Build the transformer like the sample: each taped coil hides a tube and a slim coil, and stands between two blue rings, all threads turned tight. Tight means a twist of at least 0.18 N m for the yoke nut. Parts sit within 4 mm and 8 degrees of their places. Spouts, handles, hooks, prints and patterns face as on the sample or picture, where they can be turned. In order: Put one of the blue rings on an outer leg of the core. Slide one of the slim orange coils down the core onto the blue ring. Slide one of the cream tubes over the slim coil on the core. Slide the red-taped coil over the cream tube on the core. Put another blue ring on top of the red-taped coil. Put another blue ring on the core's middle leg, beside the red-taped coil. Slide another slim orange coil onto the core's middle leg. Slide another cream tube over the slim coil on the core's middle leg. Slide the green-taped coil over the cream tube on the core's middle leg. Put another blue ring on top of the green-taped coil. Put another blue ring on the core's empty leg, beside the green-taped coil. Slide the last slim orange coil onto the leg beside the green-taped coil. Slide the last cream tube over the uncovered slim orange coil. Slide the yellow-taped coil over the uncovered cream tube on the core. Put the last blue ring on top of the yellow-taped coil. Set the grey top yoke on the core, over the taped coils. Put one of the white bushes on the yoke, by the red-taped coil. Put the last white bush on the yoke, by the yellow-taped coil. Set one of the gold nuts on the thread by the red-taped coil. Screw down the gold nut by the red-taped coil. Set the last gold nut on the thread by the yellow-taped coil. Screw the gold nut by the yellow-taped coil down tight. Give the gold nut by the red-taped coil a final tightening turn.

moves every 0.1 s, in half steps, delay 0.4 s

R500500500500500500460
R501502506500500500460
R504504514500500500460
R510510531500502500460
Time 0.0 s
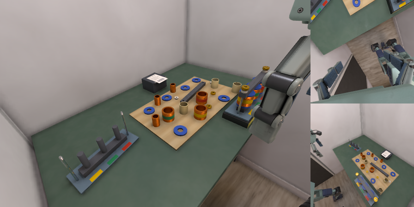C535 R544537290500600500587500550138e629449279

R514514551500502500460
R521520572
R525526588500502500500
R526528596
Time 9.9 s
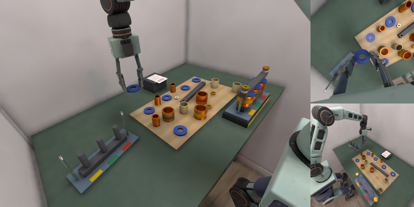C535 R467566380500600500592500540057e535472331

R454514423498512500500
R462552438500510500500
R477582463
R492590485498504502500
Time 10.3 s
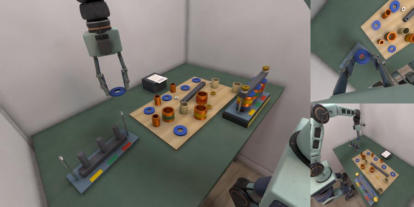C535 R457558362500600500596500529057e532470322

R500584496498502502500
R500568500
R500546500
R500528500
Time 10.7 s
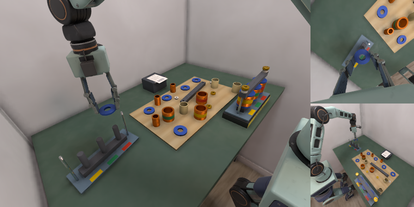C535 R450571350501600500597499523057e526473317

R500510502
hold
hold
hold
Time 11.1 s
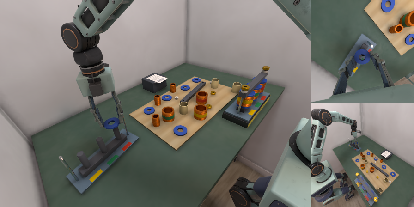C535 R449584350500600500597500523057e523477319

hold
R502504502
R504510503
R504514503
R504516503
R502518502
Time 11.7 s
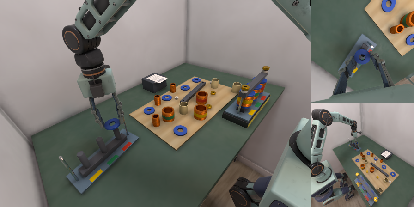C535 R450585350500600500597500523057e522477319

R500520500
R500526500
R500534500
R500544500
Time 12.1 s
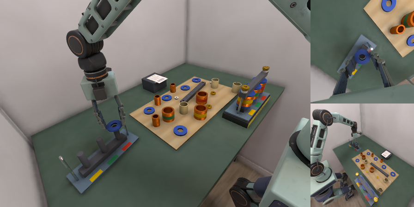C535 R451588351500600500597500523057e522478320

R500546500
R500542500
R500534500
R500524500
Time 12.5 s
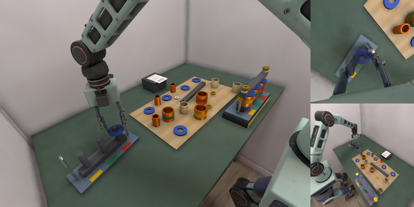C535 R451595351500600500597500523057e520480320

R500514500
R500506500
hold
hold
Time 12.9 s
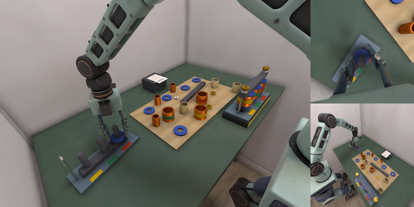C535 R450604351500600500597500523057e517484322

R500502500500500500511
hold
hold
hold
R500494500
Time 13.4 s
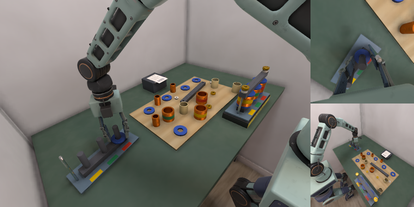C535 R450605351500600500597500523057e517485322

R500484500
R500466500
R500446500
R500426500
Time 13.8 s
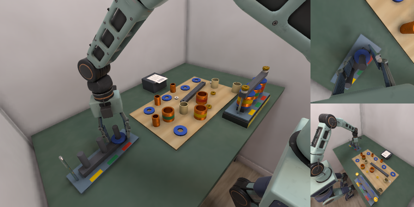C535 R450605351500600500597500523068e516485322

R500406500
R502394502
R503394506
R515414524
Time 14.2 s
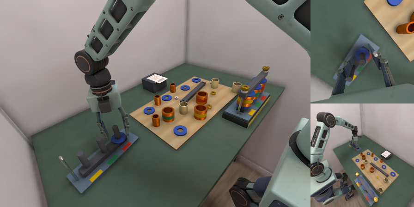C535 R450598351500600500597500523068e519482321

R533448554500498498500
R548486579500498498481
R553516588500498500500
R555530588500498500500
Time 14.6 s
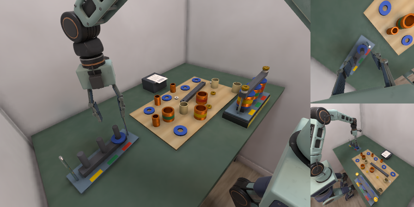C535 R451575351499600500597501523068e526474318

R555534588500498500500
R555534588500498500500
R555534588
R555532588502498500500
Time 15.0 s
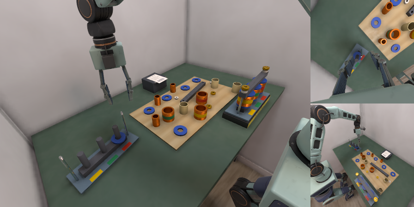C535 R460570366500600500597500524056e531471324

R555532588502496500500
R555532588
R553534588500498500500
R546538577500498500500
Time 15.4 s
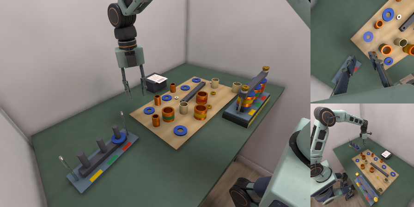C535 R472578386500600500597500526049e534474333

R535542556
R523540536
R510532515
R500518502
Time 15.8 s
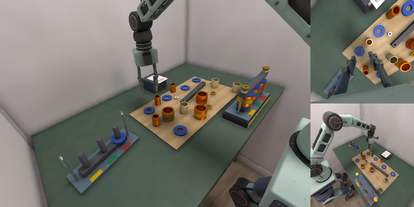C535 R485585405500600500596500528049e537479345

R498506498
hold
hold
R502508502
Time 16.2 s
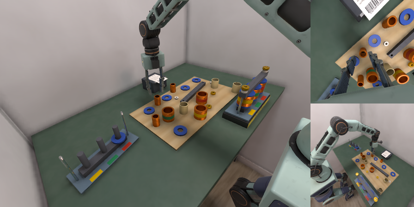C535 R490593414500600499596500528049e537485351

R506516501
R506526501
R504532501
R502530502
